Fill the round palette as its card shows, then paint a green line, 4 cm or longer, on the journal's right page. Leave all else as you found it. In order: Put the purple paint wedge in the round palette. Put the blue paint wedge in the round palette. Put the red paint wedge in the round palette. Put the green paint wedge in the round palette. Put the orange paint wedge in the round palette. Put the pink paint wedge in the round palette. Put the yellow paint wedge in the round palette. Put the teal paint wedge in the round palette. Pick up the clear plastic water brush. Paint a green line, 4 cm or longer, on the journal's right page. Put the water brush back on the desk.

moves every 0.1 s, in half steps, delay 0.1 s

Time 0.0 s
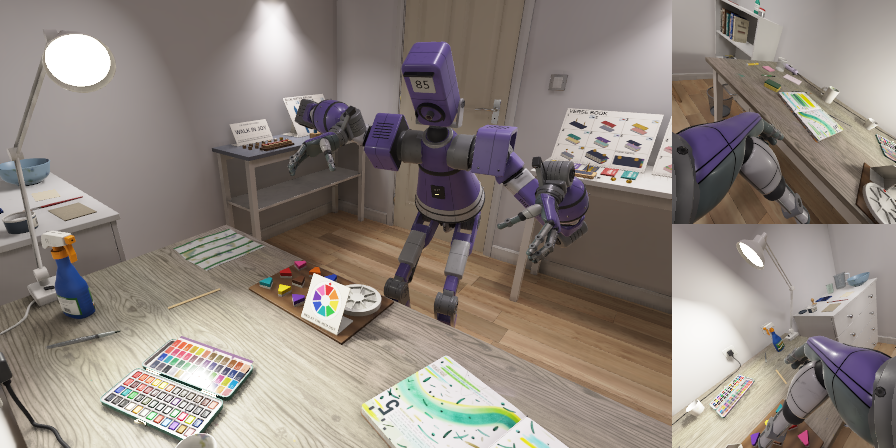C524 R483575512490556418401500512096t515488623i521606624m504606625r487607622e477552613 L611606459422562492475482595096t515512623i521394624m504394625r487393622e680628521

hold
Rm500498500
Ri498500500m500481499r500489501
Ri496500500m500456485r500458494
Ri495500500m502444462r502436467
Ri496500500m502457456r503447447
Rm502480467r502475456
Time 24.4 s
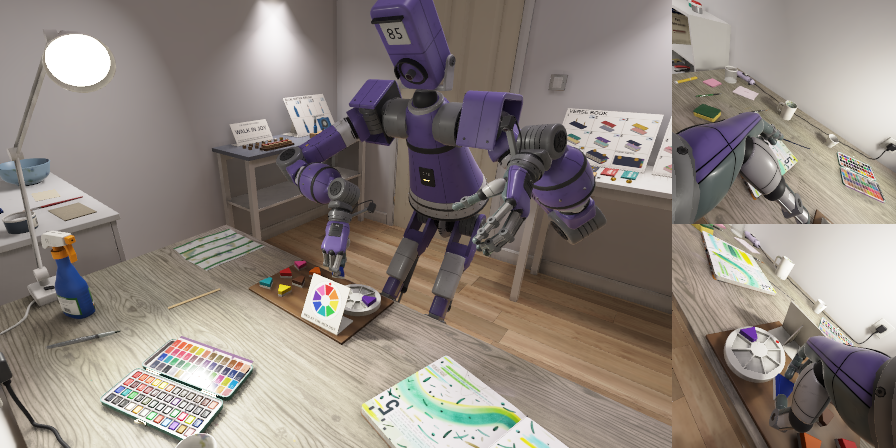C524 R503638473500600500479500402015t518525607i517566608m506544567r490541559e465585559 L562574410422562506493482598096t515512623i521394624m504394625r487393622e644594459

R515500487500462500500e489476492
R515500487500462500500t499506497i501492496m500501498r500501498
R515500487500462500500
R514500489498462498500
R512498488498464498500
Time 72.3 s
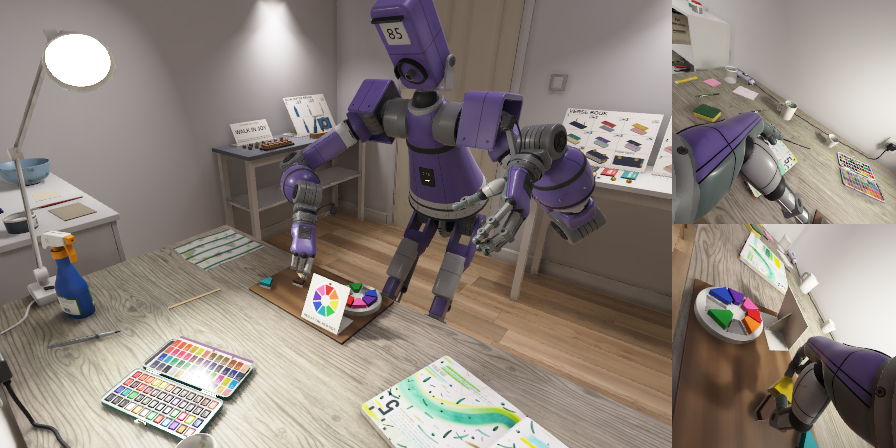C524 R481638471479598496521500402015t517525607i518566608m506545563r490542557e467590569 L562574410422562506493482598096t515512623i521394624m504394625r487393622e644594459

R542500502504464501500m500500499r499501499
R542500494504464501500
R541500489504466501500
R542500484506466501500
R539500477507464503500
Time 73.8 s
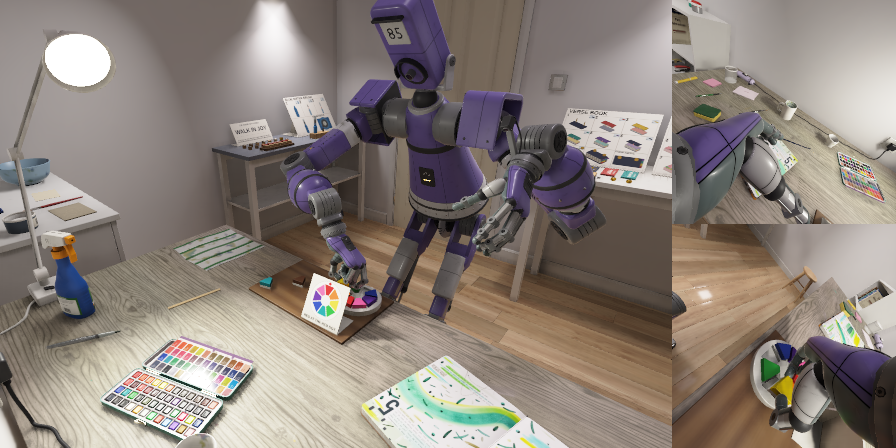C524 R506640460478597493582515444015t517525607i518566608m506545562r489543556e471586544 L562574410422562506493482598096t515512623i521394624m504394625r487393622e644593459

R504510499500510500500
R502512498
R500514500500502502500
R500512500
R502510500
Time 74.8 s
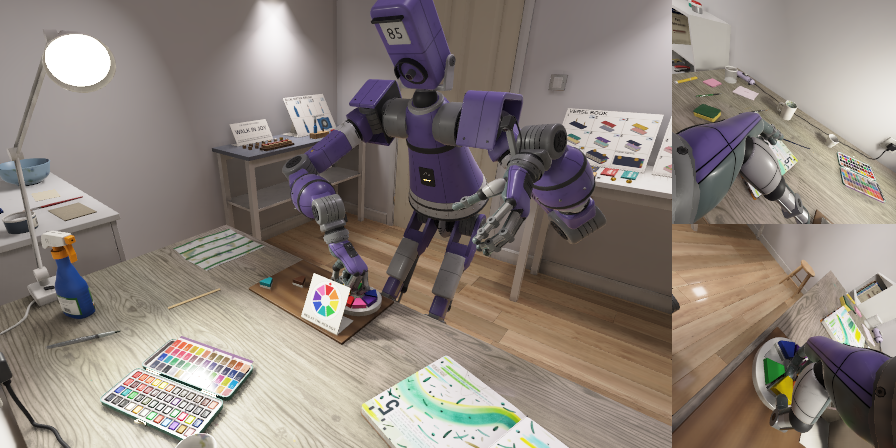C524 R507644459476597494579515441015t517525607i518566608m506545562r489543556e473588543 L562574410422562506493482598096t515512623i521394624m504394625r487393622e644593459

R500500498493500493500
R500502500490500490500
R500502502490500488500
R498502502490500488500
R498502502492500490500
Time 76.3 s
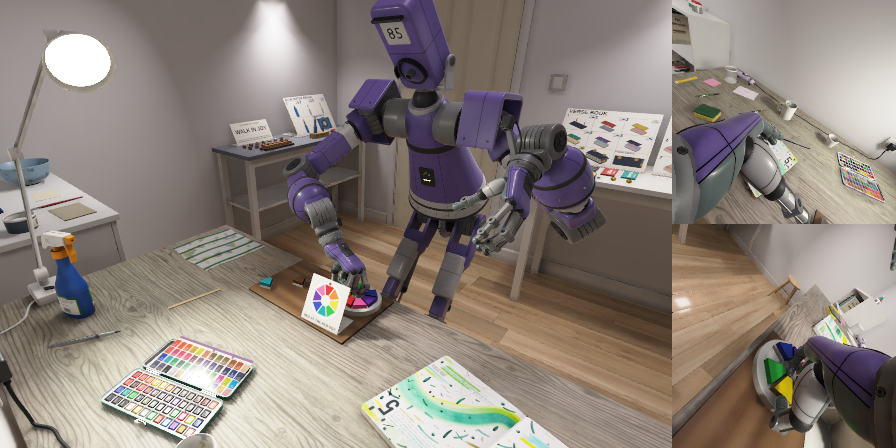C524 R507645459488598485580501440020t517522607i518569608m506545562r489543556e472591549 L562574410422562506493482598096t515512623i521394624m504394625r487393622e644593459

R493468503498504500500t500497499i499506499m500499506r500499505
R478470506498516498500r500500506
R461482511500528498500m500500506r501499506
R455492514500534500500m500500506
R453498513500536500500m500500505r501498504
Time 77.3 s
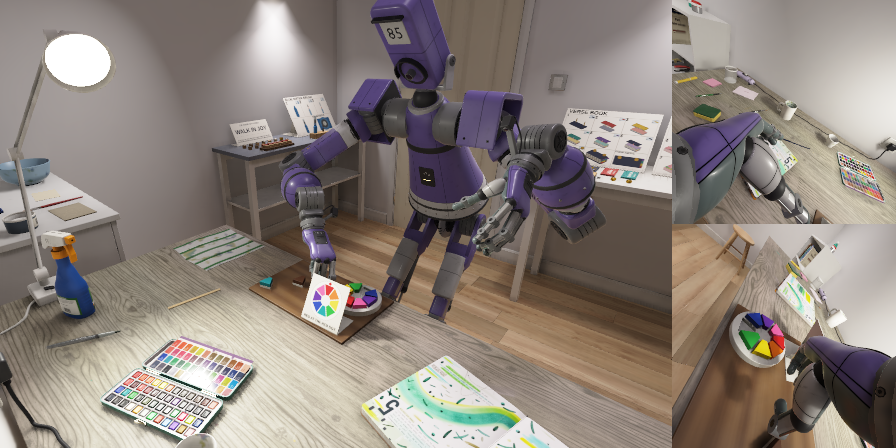C524 R485639465482598493536500407025t517519606i517575607m506543574r490540566e467589562 L562574410422562506493482598096t515512623i521394624m504394625r487393622e644593459

R450502515500534502500
R453500513500534500500
R453500513500536500500
R453500513502536500500
R453500511500534500500
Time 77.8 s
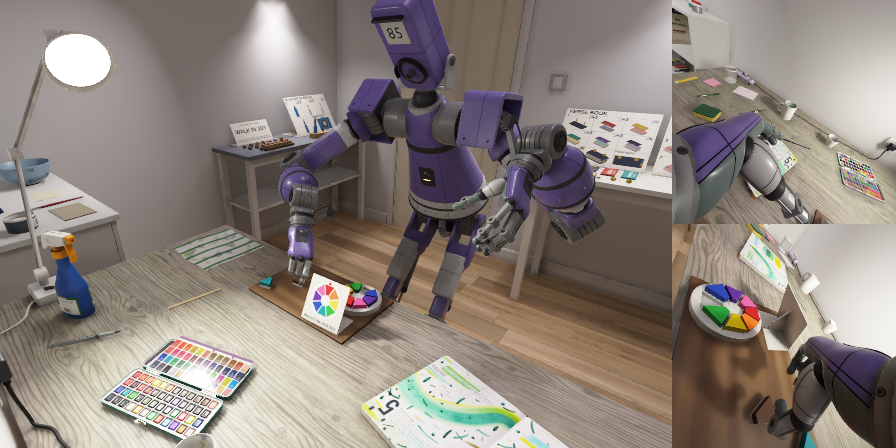C524 R473639469481598499506500400025t517519606i517575607m506543574r490540566e468590567 L562574410422562506493482598096t515512623i521394624m504394625r487393622e644593459

R453500511500534500500
R450500515500536502500
R453500513500534502500
R451502513500534500500
R451502513502536500500
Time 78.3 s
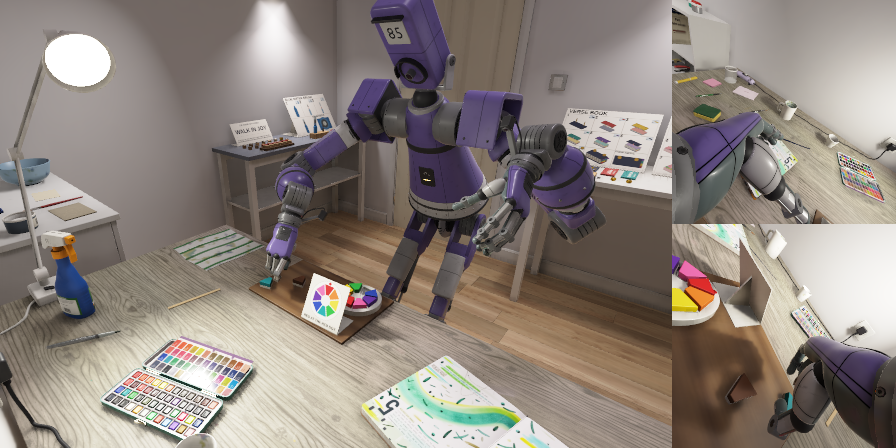C524 R460639473481598505473500404025t517519606i517575607m506543574r490540566e468592569 L562574410422562506493482598096t515512623i521394624m504394625r487393622e644593459

R455506512502534500500
R468518508500524502500
R485528503500512502500e502506498
R496520501i500499500
hold
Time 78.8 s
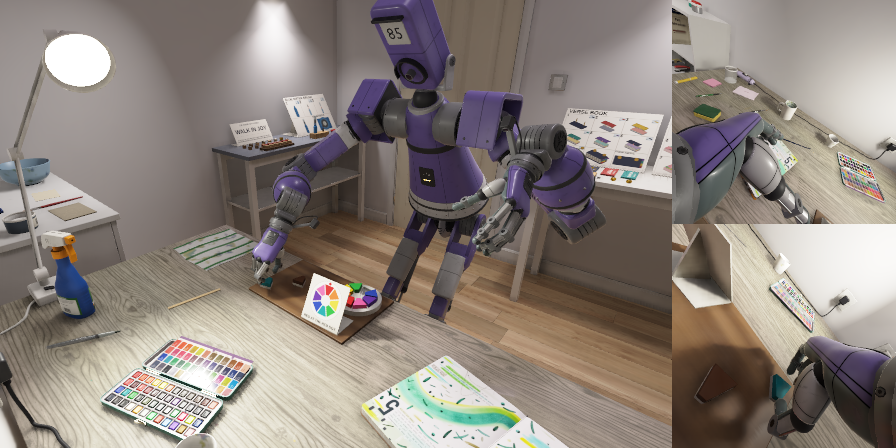C524 R453644475482598509456500410025t517519606i517575607m506543574r490540566e469593568 L562574410422562506493482598096t515512623i521394624m504394625r487393622e644594459

hold
hold
R498516500t500505500i500495500
R498530500t501510500i501490500
R500522500t499501500i500499500
Ri500499500
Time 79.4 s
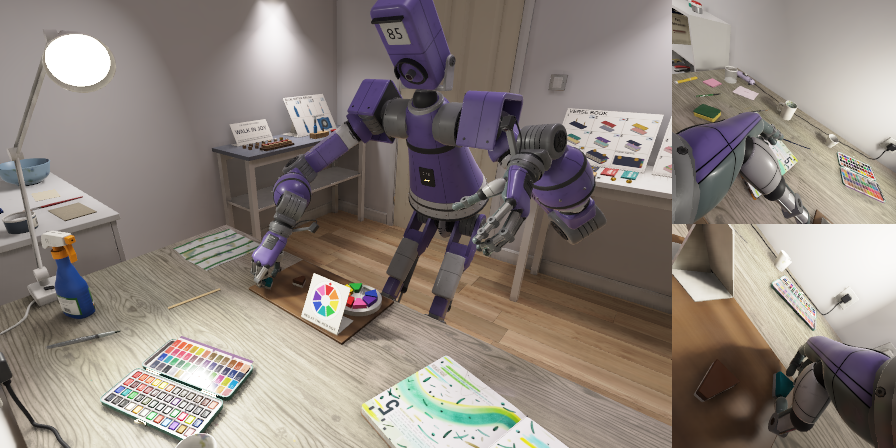C524 R452647475482598509456500410016t517525606i517568607m506543574r490540566e470594568 L562574410422562506493482598096t515512623i521394624m504394625r487393622e644594459

Ri500499500
Rt500501499i501494499m500500498r500501498
Rt501505499i501493498m500500497r500500497
R500498500t501504500i500497500m500500501r500500501
R500482500t500500501i500500501m500500502r500500502
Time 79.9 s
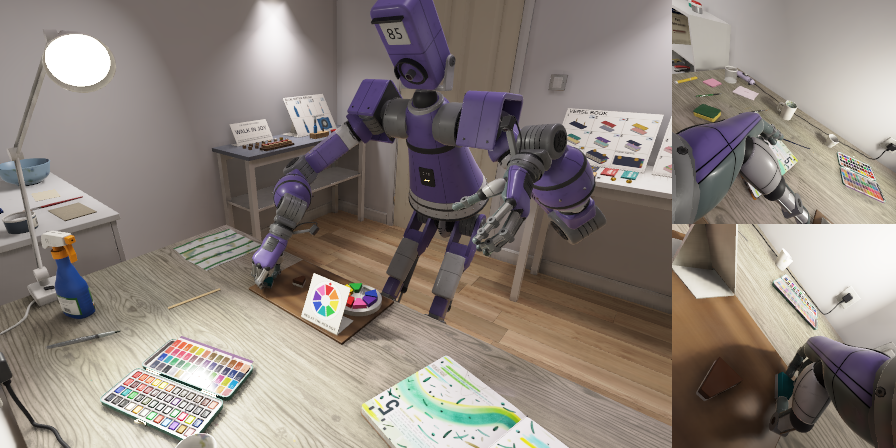C524 R453648475482598509456500410016t517523606i518565607m506544572r490540564e470594568 L562574410422562506493482598096t515512623i521394624m504394625r487393622e644594459

R500464500t500502500i500498500m500500501r500500501
R508458500500490500500t500504499i501495498m500500497r500500497
R521460498500476498500t500505498i501494497
R527474495500468498500t500506498i501492497m500500497r500500497
R529490495500464500500m500500497r500500497
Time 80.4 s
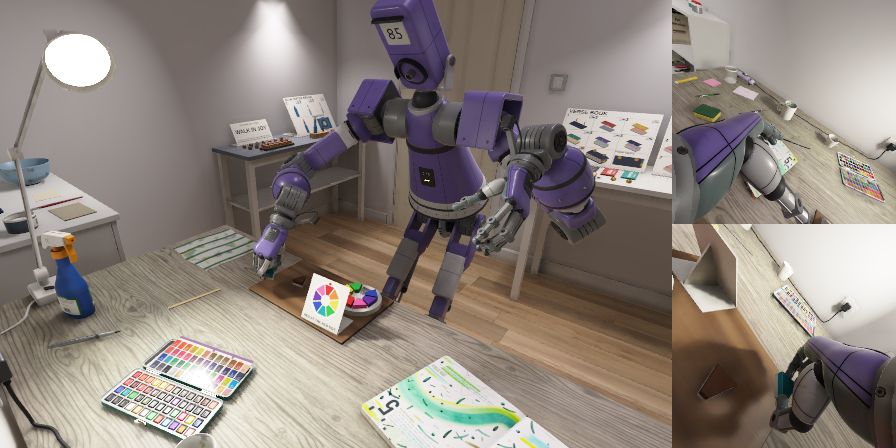C524 R455638474481598507467500406015t517525606i517566608m506543571r491540563e467591569 L562574410422562506493482598096t515512623i521394624m504394625r487393622e644594459

R530498494500464500500m500500497
R530500494500464500500m500500497r500500497
R531500496498462500500
R531500496498462500500m500500497r500501497
R531500496500464498500
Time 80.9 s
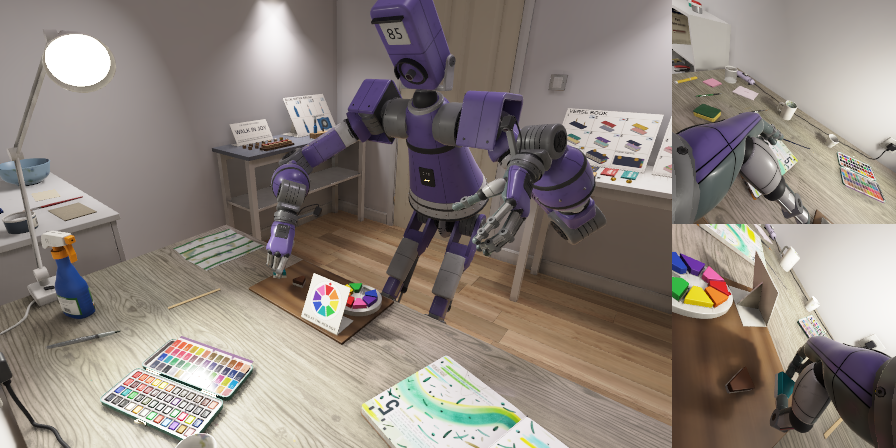C524 R465638472480598498505499400015t517525607i517566608m506543567r491540559e466588571 L562574410422562506493482598096t515512623i521394624m504394625r487393622e644594459

R529500495500464498500
R529500495500462500500m500501498r499501498
R529500495500462500500e493486493
R529500495500464500500e494486489
R529500495500464500500
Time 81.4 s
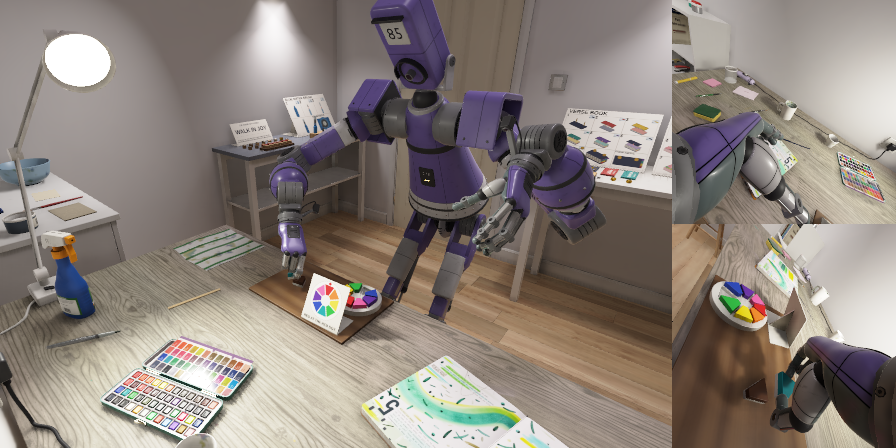C524 R472638471481598493536500407015t517525607i517566608m506544564r490542556e464585570 L562574410422562506493482598096t515512623i521394624m504394625r487393622e644593459

R532500494500462498500
R530500494500462500500
R529500495500462500500
R529500495500464500500
R529500495500464500500
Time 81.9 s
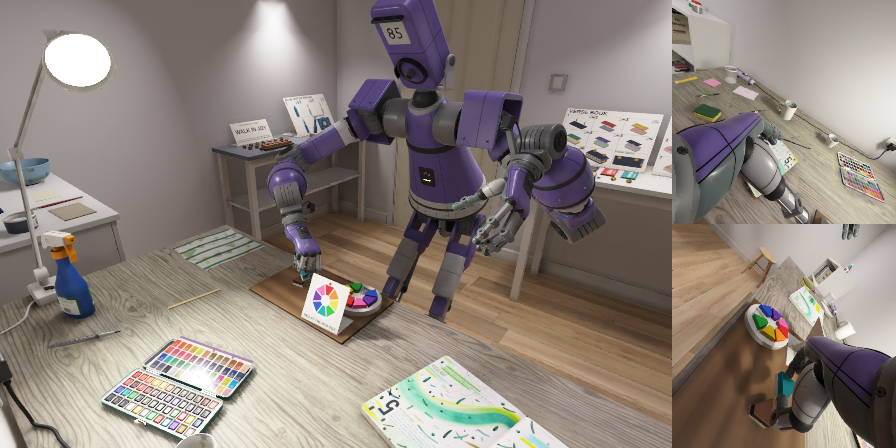C524 R481638469485598486569500427015t517525607i517566608m506544564r490542556e464585565 L562574410422562506493482598096t515512623i521394624m504394625r487393622e644593459

R529500495500462500500
R529500495500462500500
R530500494500464498500
R530500494502462500500
R530500494502462500500
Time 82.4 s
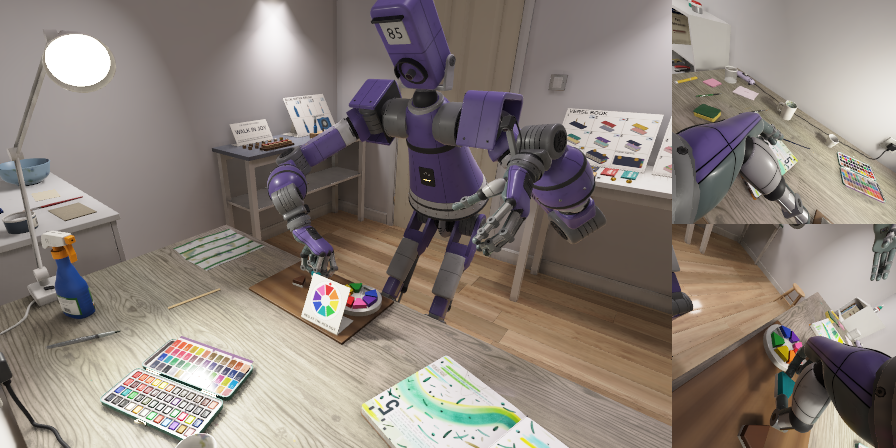C524 R490638468491598482590500456015t517525607i517566608m506544564r490542556e466585557 L562574410422562506493482598096t515512623i521394624m504394625r487393622e644593459

R529500495500464498500
R529500495500464498500
R528500493500464498500
R528500493500462498500
R530500494500464498500
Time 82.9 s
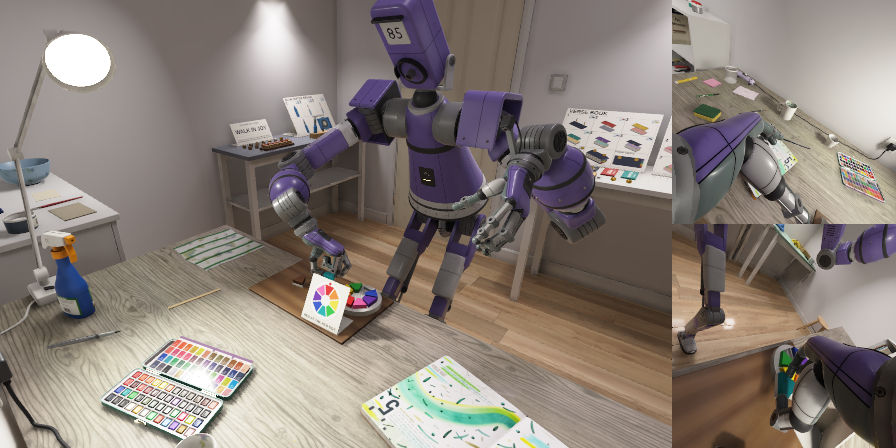C524 R498638466500598481599498490015t517525607i517566608m506544564r490542556e470586547 L562574410422562506493482598096t515512623i521394624m504394625r487393622e644593459

R530500494503464496500e515492456
R530500494503462496500e517490454
R528498493501464496500e521492455
R528498493501464494500
R528500493503464494500
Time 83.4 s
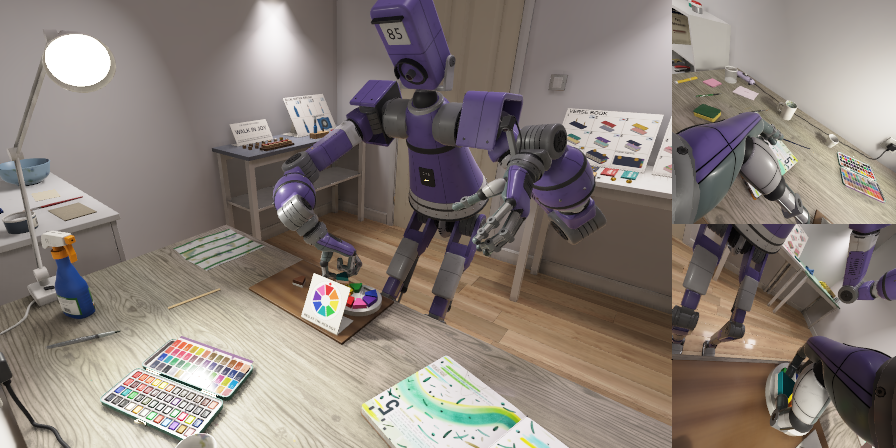C524 R506638464509598483598495521015t517525607i517566608m506544564r490542556e475584534 L562574410422562506493482598096t515512623i521394624m504394625r487393622e644593459

R530502494503464496500
R528500493503464496500
R528500493503464494500
R530500492503462494500
R530500494503464496500
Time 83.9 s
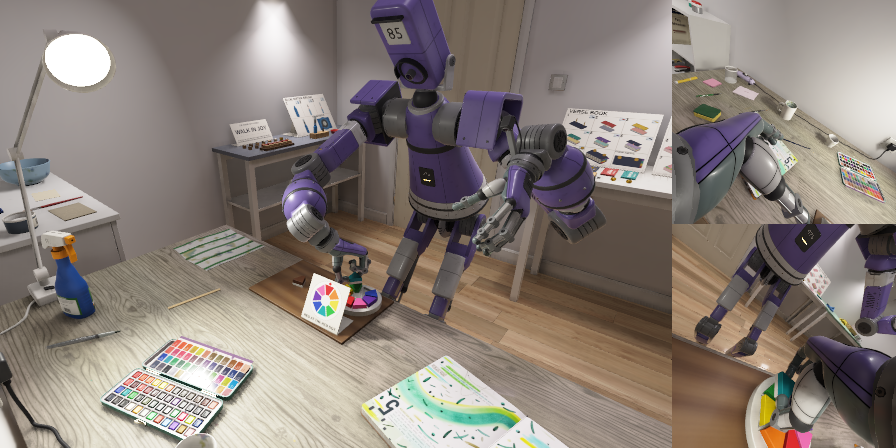C524 R515638463520598491582488556015t517525607i517566608m506544564r490542556e486582521 L562574410422562506493482598096t515512623i521394624m504394625r487393622e644593459

R528500493501464496500
R523508494501470496500t499505498m500501499r500501500e543484457
R519512496503478496500e540482463
R509508498500488498500e522490480
R502504498
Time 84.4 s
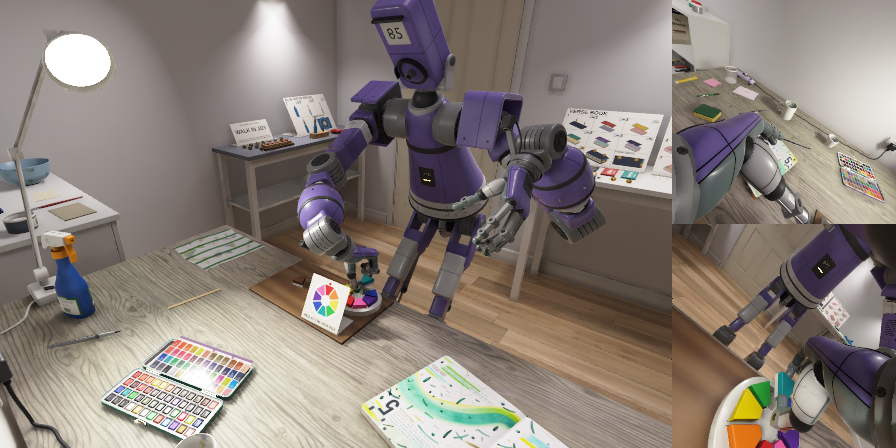C524 R521640462525597498566485574015t516525607i517566608m506545563r489543556e496578511 L562574410422562506493482598096t515512623i521394624m504394625r487393622e644593459

hold
R500500500
hold
R500504498502502500500
R502510498
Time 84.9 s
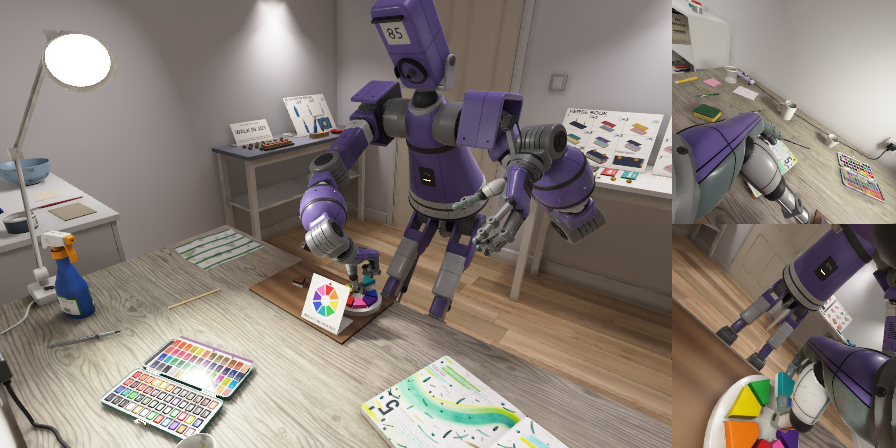C524 R521640461525597498566485574016t516525607i517566608m506545563r490543556e497578511 L562574410422562506493482598096t515512623i521394624m504394625r487393622e644593459

R502514500e505498495
R500512500e503496494
R498510498e507496495
R500510498
R498506498
